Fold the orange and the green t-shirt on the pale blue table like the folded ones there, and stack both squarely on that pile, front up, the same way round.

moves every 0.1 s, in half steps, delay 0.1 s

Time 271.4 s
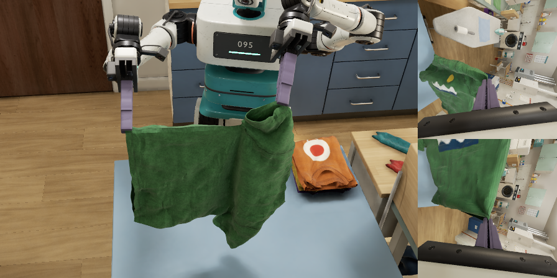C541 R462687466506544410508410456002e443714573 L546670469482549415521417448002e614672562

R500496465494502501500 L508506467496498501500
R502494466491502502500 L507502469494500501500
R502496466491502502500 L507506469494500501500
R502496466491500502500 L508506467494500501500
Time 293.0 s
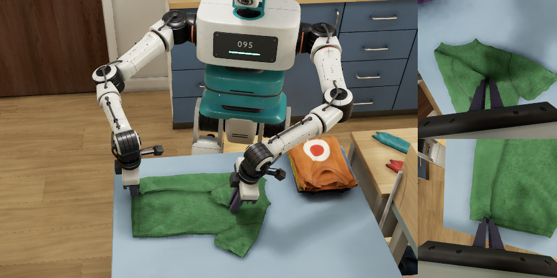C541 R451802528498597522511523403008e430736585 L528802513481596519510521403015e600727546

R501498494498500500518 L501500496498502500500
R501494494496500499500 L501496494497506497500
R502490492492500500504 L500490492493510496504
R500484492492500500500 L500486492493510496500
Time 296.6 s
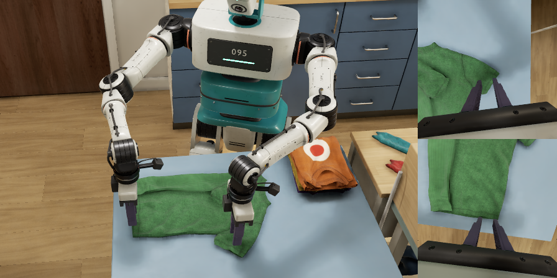C541 R454795495500600501511501401032e438732568 L528795478498600500515500401032e585721529

R510516482 L511516480500496500500
R510518484 L510516482500496502500
R507518487 L507518485500496502500
R506518491 L507518487500496502500
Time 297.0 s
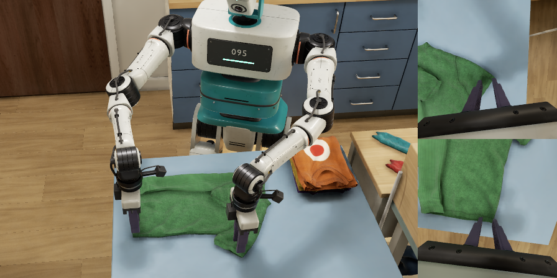C541 R456799491500600501511501401029e444732565 L531799474497600500518500402029e583723529

R503512495 L503512495
hold
R498500500 L500500500
hold
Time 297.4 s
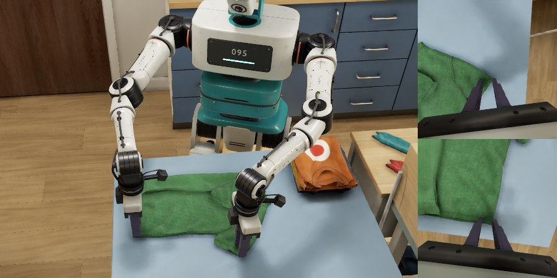C541 R457801490500600500512500401029e446733564 L532801473496600500520500402029e583725529

hold
hold
R500506500 L500506500
R500512500 L500512500
R500516500 L500516500
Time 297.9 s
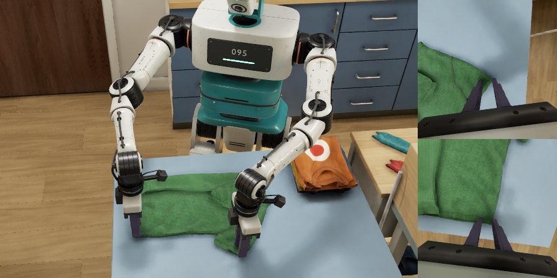C541 R457802490500600500511500401029e446733564 L532802473496600500520500402029e583725529

R500516500 L500514500
R500514500 L500514500
R498514500 L500514498
hold
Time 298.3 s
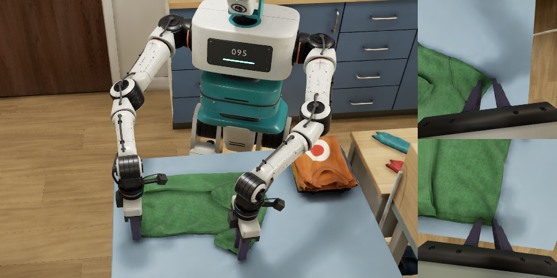C541 R457805490500600500511500401029e447735564 L532805473496600500520500402029e582727530

R500504500500500500496 L500504500498500500496
R500504500
R499504504500500500492 L502504502500500500492
L499504504
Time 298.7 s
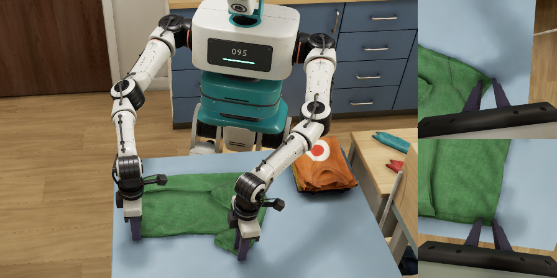C541 R457805490500600500511500401029e447735564 L532805473496600499520500402027e582727530

R499504506500500500490 L499504504500498500497
L499504504
R499504506500500500496 L499504504500500500496
L499504506e501494496
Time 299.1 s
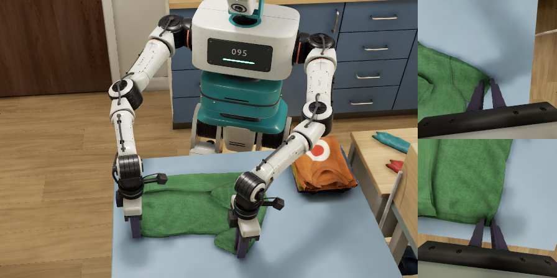C541 R456805491500600500512500401014e446736565 L531805474496600499520500402014e583727530

R501504506500500500493 L499504506500500500493
R500504508500500500493 L498504508500500500493
R498504510 L500504508502500500495
R498504508 L500504508
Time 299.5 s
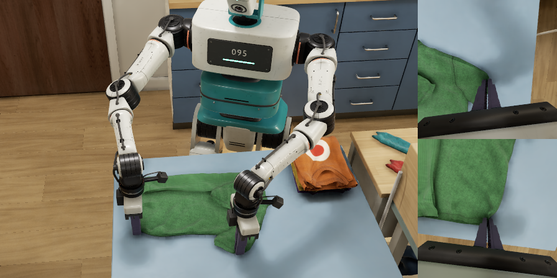C541 R456805492500600499512499401005e443736566 L531805475496600499520499402002e585726529

hold
L500504502
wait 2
R500496502498500500500e489492504 L500488500496502499500
R500488500496500499500 L500474498494502501500
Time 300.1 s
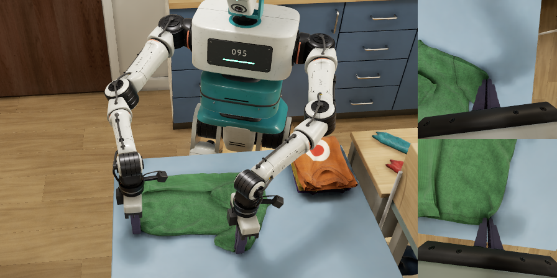C541 R456805493500600499512499401005e442737567 L531805475496600499520500402002e585726529

R500484500492500498500 L500464498494502501500
R502484500492500498500 L502462500494500501500
R498486502492500498500 L500464500492500500500
R500486500492500498495 L500464500494502501500
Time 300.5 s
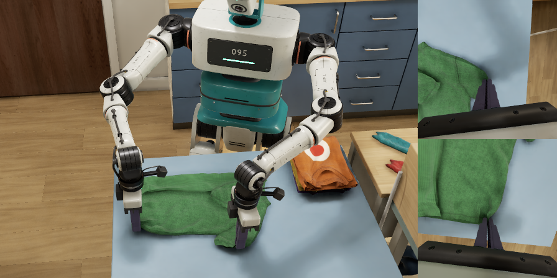C541 R456802493500600495512495401004e438736569 L531798475496600494519495402002e590721528

R500486502494500499500 L500464508496502501500
R499488504494500499500 L500464518496502499500
R500488508492500498500 L499464531494504499500
R498490510492500500500 L497464540
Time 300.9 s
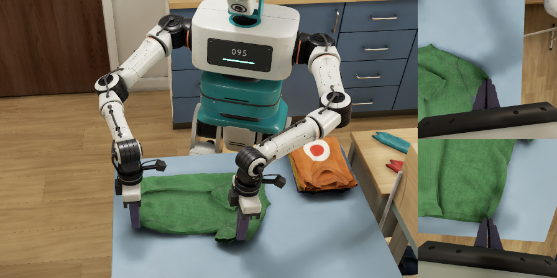C541 R456799493501599489512489401003e433736572 L531790477496599490518491402002e595717528

R498492510492500500500 L498470547496502499500e524474501
R500494510492500498500 L498476547496504499500e522472503
R499496512492500498500 L498480547
R500496510492500498500 L496484546498502498500
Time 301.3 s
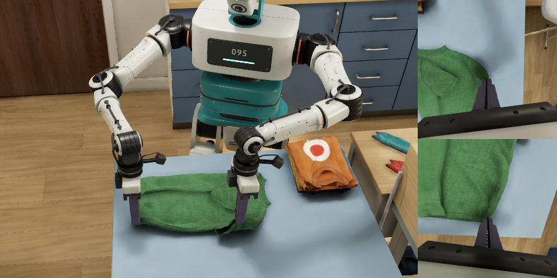C541 R456797495502598483512483402003e428737577 L531783487496599485515486402002e601711529

R498496510494500499500 L496488546497502497500
R498498510494500499500 L497490549
R500498510492500498500 L497490549498502500500
R499498512492500500500 L495490548498502500500
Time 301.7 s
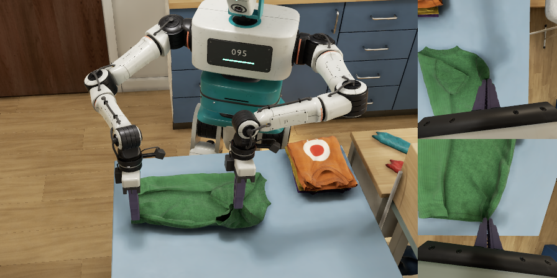C541 R456797498503597478511478403003e424738581 L530780497497599483514484402002e604708529

R499498512492500500500 L496494546498502500500
R500498510492500498500 L496496544496502499500
R498500510492500498500 L496500544496502499500e500488502
R500502510492500498500 L496504542498504498500e496488501
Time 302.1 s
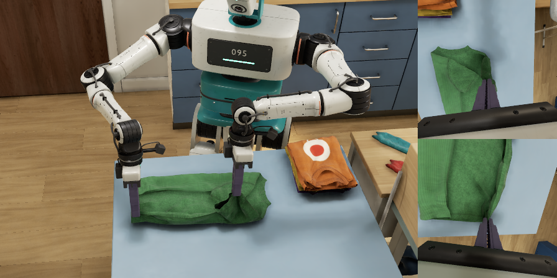C541 R455796500503596472511472405003e420739586 L529779507497598480512481403002e605707530

R500502510492500498500 L497508540498504498500
R500502508492500500500 L497510540497502497500
R498504508492500500500 L497512540
R498504508492500498500 L497514538498502498500
